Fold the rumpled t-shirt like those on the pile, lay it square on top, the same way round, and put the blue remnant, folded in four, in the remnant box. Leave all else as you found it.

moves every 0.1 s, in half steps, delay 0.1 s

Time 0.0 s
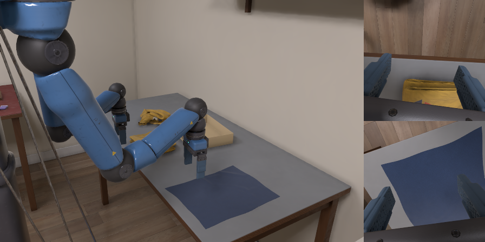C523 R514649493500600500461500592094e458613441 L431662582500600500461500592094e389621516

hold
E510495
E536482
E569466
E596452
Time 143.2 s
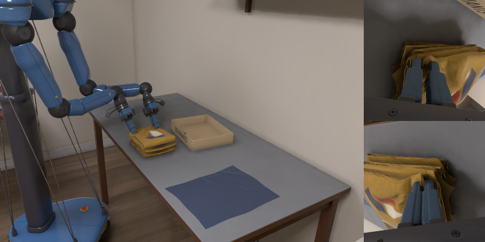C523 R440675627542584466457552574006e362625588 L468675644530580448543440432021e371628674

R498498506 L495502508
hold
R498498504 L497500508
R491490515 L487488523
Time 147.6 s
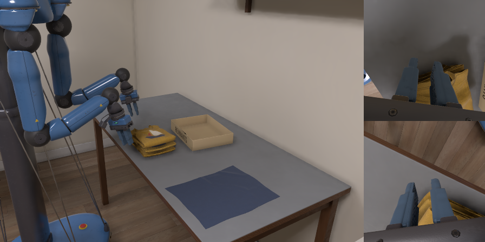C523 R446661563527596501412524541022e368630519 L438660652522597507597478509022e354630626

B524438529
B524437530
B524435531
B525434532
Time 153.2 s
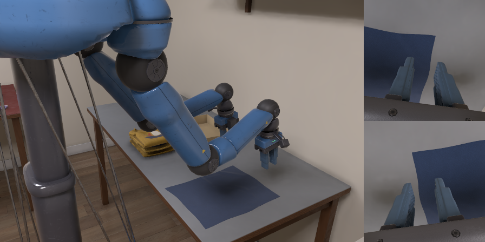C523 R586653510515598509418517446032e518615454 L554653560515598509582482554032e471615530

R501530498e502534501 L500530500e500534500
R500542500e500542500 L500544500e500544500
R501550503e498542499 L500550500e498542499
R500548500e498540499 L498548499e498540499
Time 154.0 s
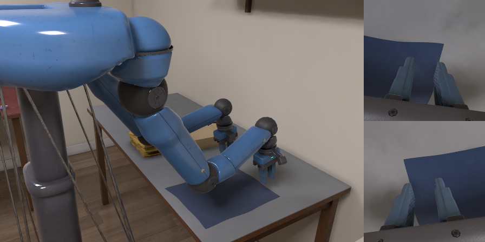C523 R586671510515598509418517446032e518633454 L553671560515598509582482554032e471632529

R500528500e502538501 L500528500e502538501
R500514500e502526501 L500514500e503526502
hold
hold
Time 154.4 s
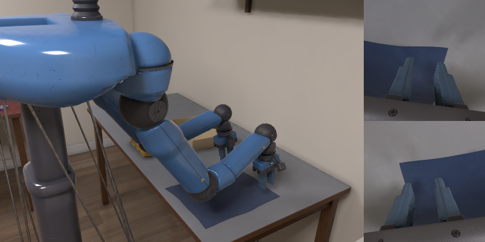C523 R586675510515598509418518446032e518638454 L554675560515598509582482554032e472637530

hold
hold
R508508505498500503500 L510508504498500503500
R518516509496500507500 L518516509496498507500
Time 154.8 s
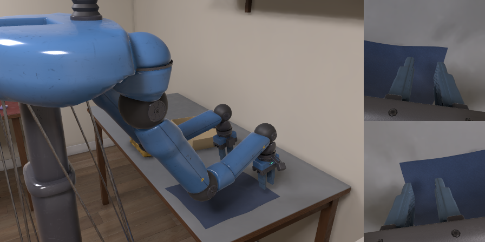C523 R587676510514599508418516446032e519637455 L554676560514599509582484554032e473636530

R523518512495500508500 L523518512494498510500
R523520512494500510500 L525520513494500510500
R523520512493500512500 L525520513492500509500
R521522511494500510500 L523522512492500509500
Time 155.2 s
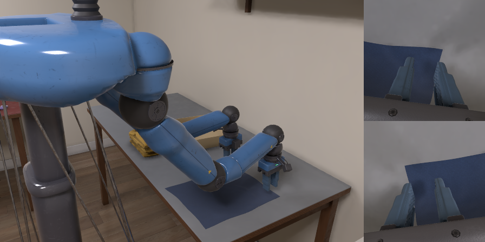C523 R592681513506600503417507445032e527630460 L560680563506600503583493555032e481629534

R520522510495500508500 L519522512494500510500
R516524508495500508500 L516524508495500508500
R512524507496498507500 L515524507496500507500
R508522505497498505500 L510524506497500505500
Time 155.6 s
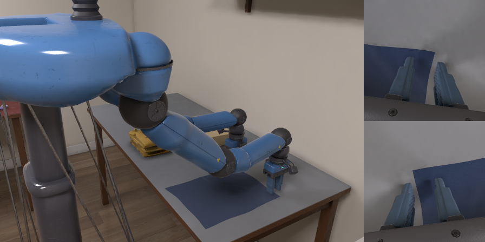C523 R596686515499600499417499445032e534622465 L564686565499600499583502556032e490619538

R505514503 L505514503
L500504500500500500500
hold
hold
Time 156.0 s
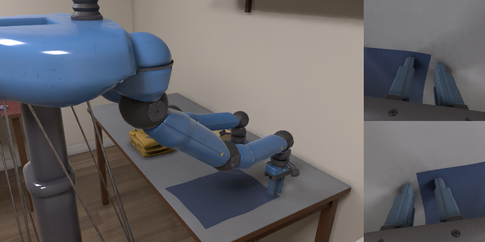C523 R596688515498600498417498444032e536619467 L564688566498600498583503556032e492616539

hold
hold
hold
R500502500 L500502500
R500506500 L500504500
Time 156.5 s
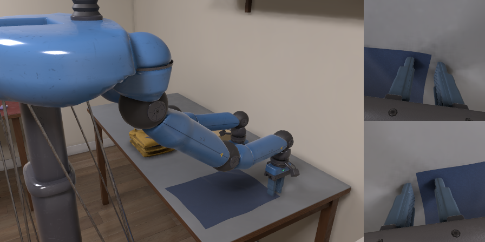C523 R596688515498600498417498444032e536619467 L564688566498600498583503556032e492616539

R500506500 L500504500
R500504500 L500506500
R498506499 L500506500
L500506500
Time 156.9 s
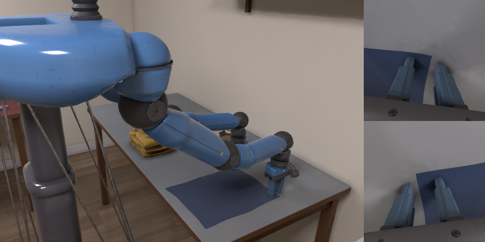C523 R596689515498600499417498444032e536619467 L564689566498600498583503556032e492616539

hold
R500508500
hold
hold
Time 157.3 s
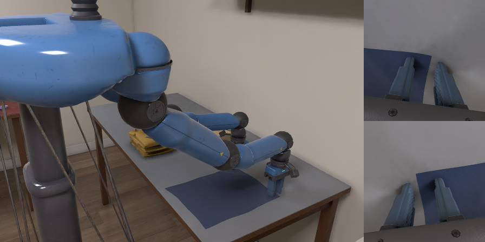C523 R596689515498600499417498444032e536619467 L564689566498600498583502556032e492615539

hold
R497508498499500502468 L497506498500500500468
R490508494 L490506494
R486508491 L486506491
R488508493 L490506494
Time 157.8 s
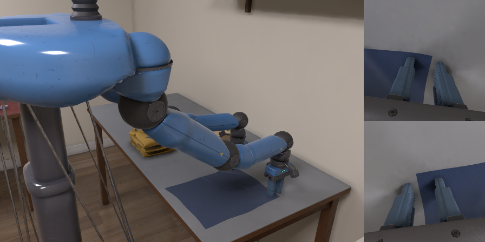C523 R595689515498600498417497444021e535621466 L563689565498600498583502556017e490619538

R495508497 L497506498
hold
L500506500499500502500
hold
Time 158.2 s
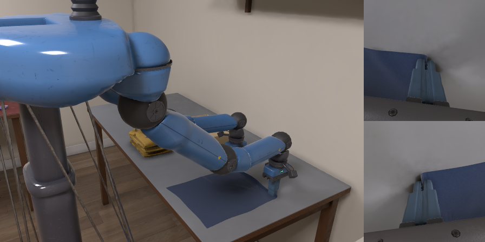C523 R594689514498600498417497444002e534622465 L562689564498600498583502556002e489619538

hold
hold
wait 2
R493494496503502495500 L493494496502500497500
R488480493506502490500 L488480493505502492500
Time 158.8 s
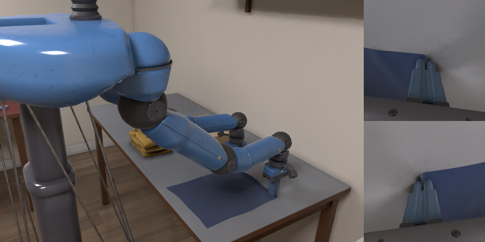C523 R594688514499600499417499445002e532624464 L562688564499600499583502556002e488622537

R483468489507500488500 L483468489507502488500
R480462487506500490500 L478462486507500488500
R478462486506500490500 L476462485507500488500
R477464483507500488500 L476464485507500488500
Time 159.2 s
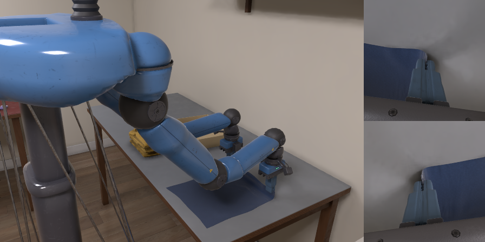C523 R590681511508600505417509445002e524633458 L557680561509600505583490555002e478632532

R476466482507500488500 L475466484507500488500
R473466483507500488500 L473466483507500488500
R468464480507500488500 L468466480507500488500
R464464478507500488500 L464466478507500488500
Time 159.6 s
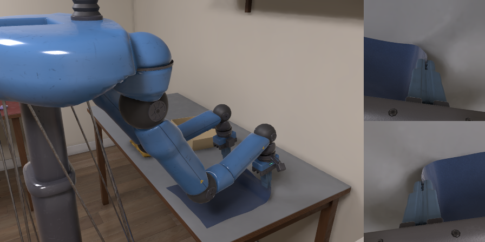C523 R583673507518598511418521446002e515641451 L551673557518598510582479554002e468640528

R463468477507500488500 L463466477507500488500
R461470475506500487500 L459470474506500490500
R458474473506500487500 L458474473506500490500
R456476472506500490500 L456476472506500490500
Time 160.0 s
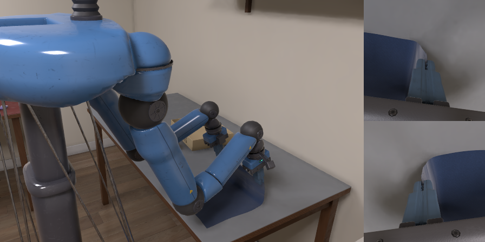C523 R574666502527595516421532448002e505646444 L542666552527595516579469552002e458646523

R454480471505500492500 L453480470506500490500
R453484470505500492500 L451484469505500492500
R451488469505500492500 L451488469504500493500
R451492469504500493500 L451492469504500493500
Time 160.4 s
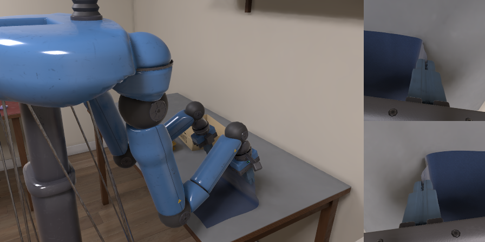C523 R564662495534592521424540449002e495651436 L531662545533592520577461551002e446650518

R451498469503500495500 L449498468504500493500
R449504468502500497500 L449504468
R449508468502500497500 L451508469502500497500
R453512470 L451512469
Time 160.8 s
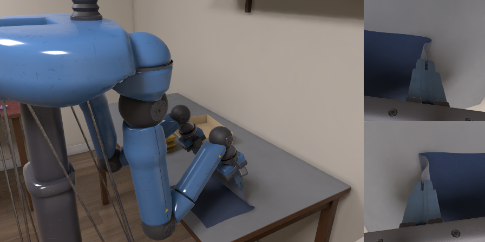C523 R552662488537590523425543450002e484653426 L520662538537590522575457550002e432652514

R454518471501500498500 L453516470
R454522471 L454520471
R458524473 L456524472
R461526475 L459526474
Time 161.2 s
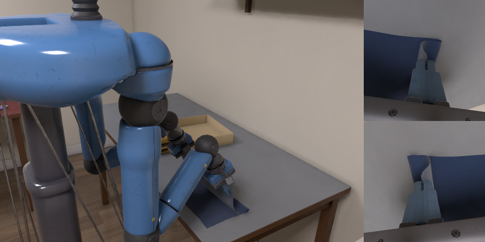C523 R542667481538590523425544450002e474652415 L510667531537590522575456550002e418653513

R463530477499500502500 L463530477
R464532478498500503500 L464532478499500502500
R468532480498500503500 L468534480498500503500
R471534482498500503500 L471534482498500503500
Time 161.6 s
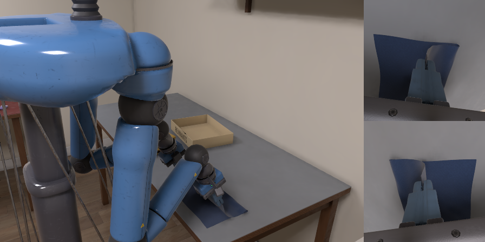C523 R534674476536591522425542450002e468650405 L502674526536591522575458550002e407651513

R475536484498500503500 L473534483498500503500
R476534485498500503500 L475534484498500503500
R478532486 L478534486498500503500
R481532488498500503500 L481532488498500503500
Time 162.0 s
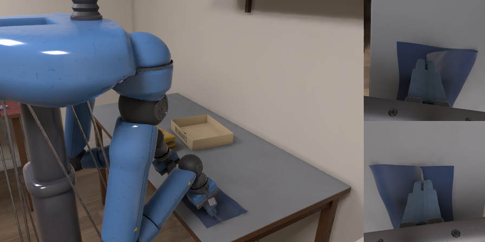C523 R529681473534592521424540449002e464648398 L496681523534592521576460551002e400650514

R485532490 L485530490498500503500
R486528491498500503500 L486528491498500503500
R492518495 L492518495
hold
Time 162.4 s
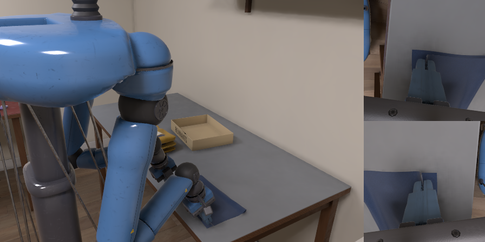C523 R526687471532593519423537449002e462647395 L493687521532593520577463551002e397649515

hold
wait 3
R501498498
hold
hold
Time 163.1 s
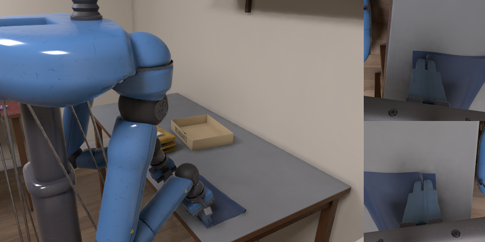C523 R526687471532593519423537449002e462647396 L493687521532593519577463551002e396649515

hold
R498498499500500500512 L498498499500500500512
R497496498 L497496498
R497494498 L497494498
R497494498 L497494498
hold
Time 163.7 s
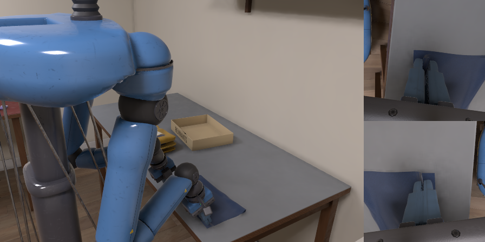C523 R526686471532593519423537449011e462647395 L493686521532593519577463551014e396649515

R498500499 L498500499499500502500
R492498495497500505500 L492498495497500505500
R486494491495500511500 L486494491494500510500
R486490491494500513500 L489490491493500512500
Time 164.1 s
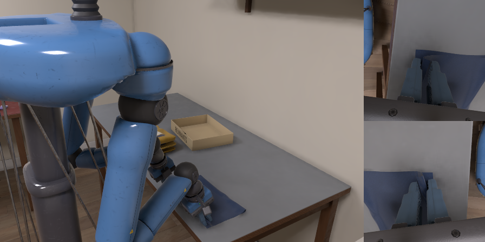C523 R524686470529594518422534448014e462647396 L491686520529594518578466552014e397649515

R491486492494502510500 L493486493495502511500
R497482493497508508500 L499480494500508507500
R500476496502512504500 L503476495502512504500
R502472497503514502500 L508472495502514504500
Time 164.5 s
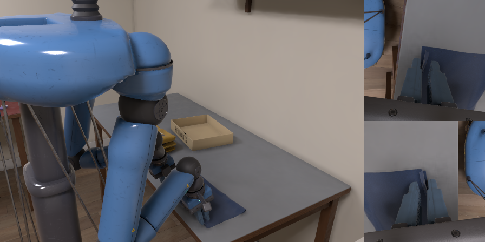C523 R523682468523596515417527451014e463648398 L490682518523596515582472549014e401650515

R505472496503514502500 L510472495503512502500
R506482499 L508484498502508501500
hold
L500500500
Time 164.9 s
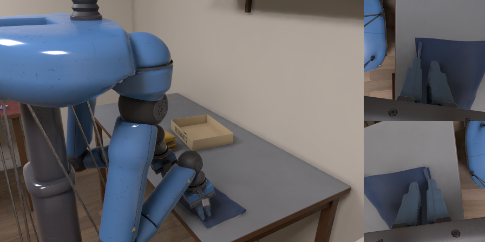C523 R524678468523596515414528458014e464648400 L492678517523596514586473542014e404651515

hold
R500500500500502500520 L503498499500500500520
R503500499502508501500 L515498498502508501500
R506498499502516504500 L529498495503516502500
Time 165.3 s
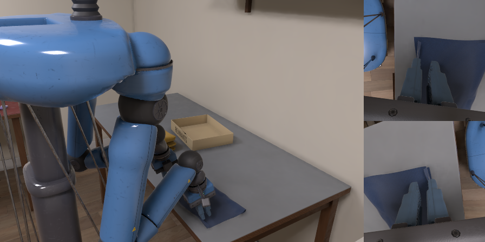C523 R524678468524596515413528460014e464649400 L493678517523596514588473540020e406651514

R507498497504522505500 L540496492502520504500
R507500497504522505500 L543496492502522504500
R508498498505524503500 L543494492502524504500
R507498500505526503500 L543494492504526505500
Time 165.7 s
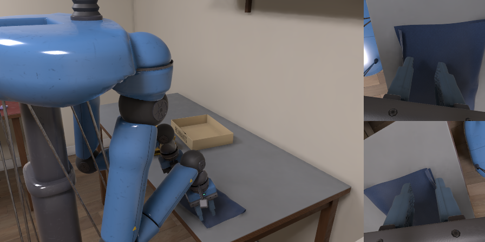C523 R525677467523596514406526477034e464649402 L503677515522597512594475524034e417653514

R507498500504526505500 L546494491505526503500
R508498498506526506500 L549494490503526502500
R509498496507528504500 L551494490502528504500
R509498496507528504500 L551496490504530505500
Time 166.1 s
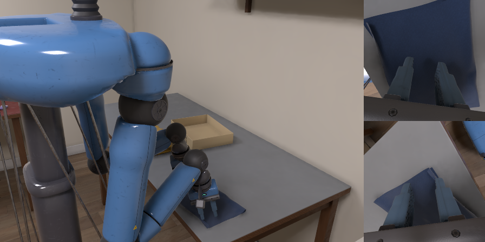C523 R527677467522597513403523498034e464650404 L514676513522597510597478503034e429653513

R508498498506530506500 L551494490504530505500
R508498498506530506500 L554494489504530505500
R508498498506530506500 L555494487504530505500
R508498498506530506500 L553496486504530505500
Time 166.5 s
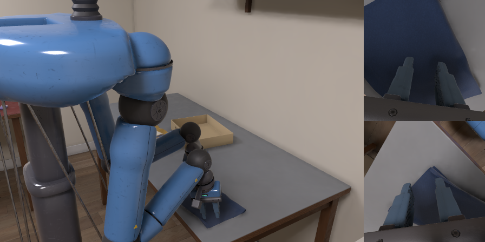C523 R529677466521597513404518522034e465650406 L526675511520598509596482479034e442651512

R507500500506530506500 L549498482504530505500
R503500502505530508500 L547500475503530507500
R501500503505530508500 L544502471502528508500
R502502504505530508500 L543504470502528508500
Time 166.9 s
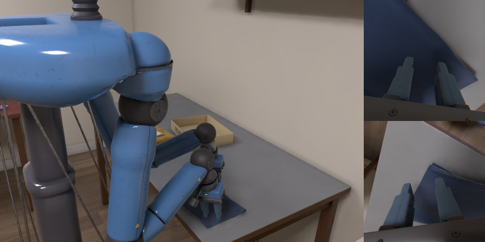C523 R530677467518598512411511544034e467651408 L536675506516598507590488458034e454648510

R502504504505530508500 L540506466501528510500
R500502504506528509500 L539506465501528510500
R500502504506526509500 L539504468502528508500
R500502504505526508500 L537504471502526508500
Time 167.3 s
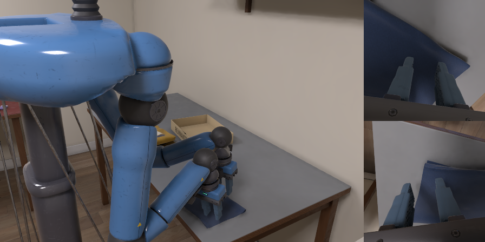C523 R530678468515598512423503563034e468651410 L545676498510599505579496439034e465643507

R500502504505526508500 L535506470502524508500
R500502504505524508500 L533506471502524508500
R500502504503524507500 L531504473502524508500
R501502503503522507500 L530502474501522506500
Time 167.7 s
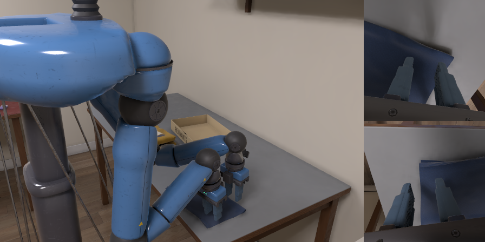C523 R530678469512598513437497577034e469652411 L553678492503600506566502425034e474636503

R501502503503520507500 L529502476501520506500
R500500504504518505500 L527504479501518506500
R501500503503512502500 L517502487501510503500
hold
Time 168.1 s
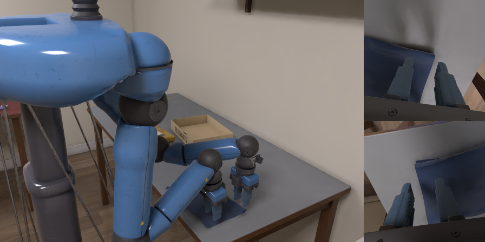C523 R531679469510599514448493585034e470652412 L559678488500600507556505417034e481631501

hold
hold
R500510500499498502500 L498510499499502502500
R501522498498498503500 L499524494
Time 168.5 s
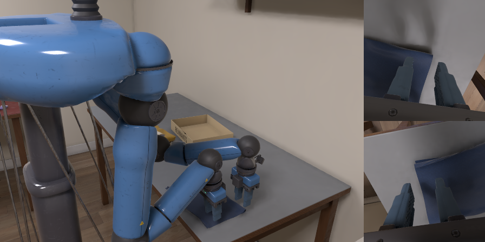C523 R531679469509599514447493585034e470652412 L558679487500600506555505417034e481631501

R501526498497500505500 L500528493498502503500
R501524498495500504500 L500526493
R501524498496500502500 L500524493499500502500
R499524497498500503500 L499524494498502503500
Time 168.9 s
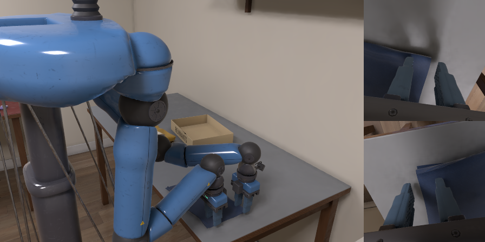C523 R531685469506599511447494585034e470652413 L558686486498600505554506416034e482630500

R499514497 L499514497
hold
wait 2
R499500502 L500502500
R499502502
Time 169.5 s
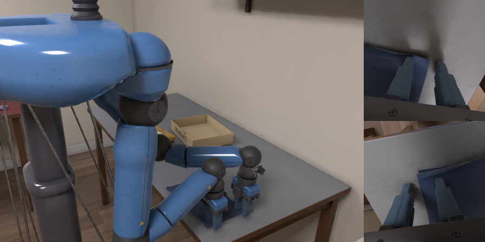C523 R531687469505599511447494585034e470652412 L558687485497600504554505416034e482630500

R500504500 L500502500
R500504500
R502504501 L500502500
R502504501 L500502500
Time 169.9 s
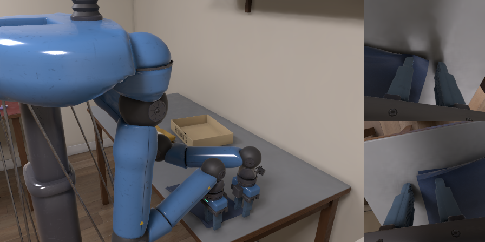C523 R531688469505599511447494585034e470652412 L558688485497600504554505416034e482630500

R500504500 L500502500
R500506500
L500502500
L500504500
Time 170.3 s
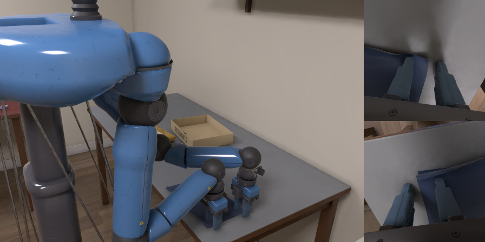C523 R531688469506599510447494585034e470652412 L558689485497600504554505416034e482630500

hold
hold
R498506503500500500466 L498502503500500500466
R494506510 L494500510
R491504514 L491500514
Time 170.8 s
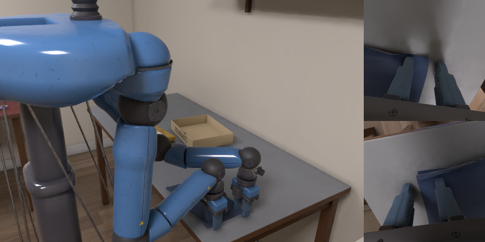C523 R531688469506599509448495585035e470652412 L558689486497600504554505416034e481631501

R491504514 L494500510
R495504508 L496500507
R498504503502500501500
L502504501
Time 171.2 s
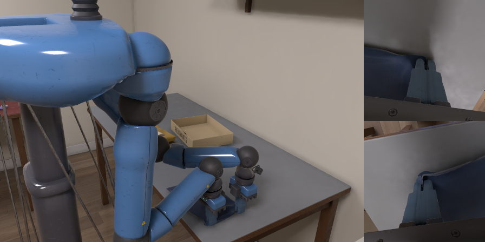C523 R530688471506599510447495585002e471652412 L557689488497600504554505416002e480632501

hold
hold
R498506499 L499506502
hold
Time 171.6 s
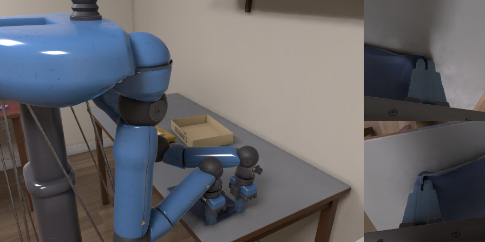C523 R530688471506599511447494585002e471652412 L557689488497600504554505416002e480632501

hold
R501494503502498497500 L500494504502498497500
R501482506504498493500 L502480508504496493500
R501470506505498492500 L504468509507496493500
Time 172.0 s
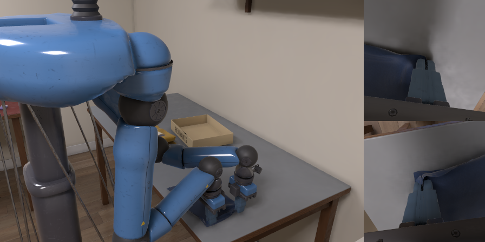C523 R530687472508599512446494584002e470652412 L557687489500600506555505417002e479633502

R500464507506496490500 L502464508507496493500
R502462508507496488500 L502462508505496492500
R503464507506498490500 L502462508505494492500
R503468507505498492500 L502466508507494493500
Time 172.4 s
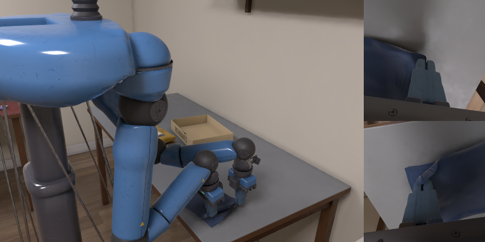C523 R530678474516597518444494583002e469651410 L557679491505599510558505419002e477634501

R501472506505498492500 L502472508506496494500
R500484504503498495500 L501484506
L502496501501500498500
R500500500 L500500500
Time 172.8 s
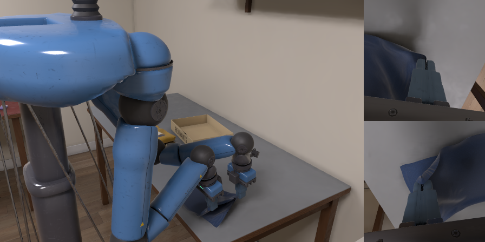C523 R531675475520596520443495582002e469651410 L558675492508599513560506420002e477634501

hold
hold
R498510496497500505500 L499512497497502505500
R497522493494502513500 L500522493494504510500
